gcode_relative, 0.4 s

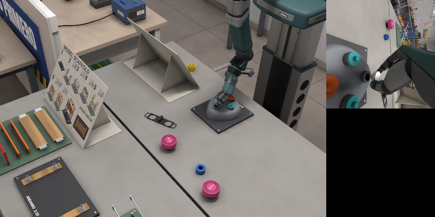R 431 64 99, 34 -35 -87, 71 70 0, 12, tips 15 28 124, 15 65 126, 6 45 63. Base. Camera 1430 1074 1269, -43 -62 -66, -82 57 0

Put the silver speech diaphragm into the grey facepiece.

G91 G1 X0.0 Y0.1 Z-12.4 A0.2 B-0.7 C0.1 S0.0
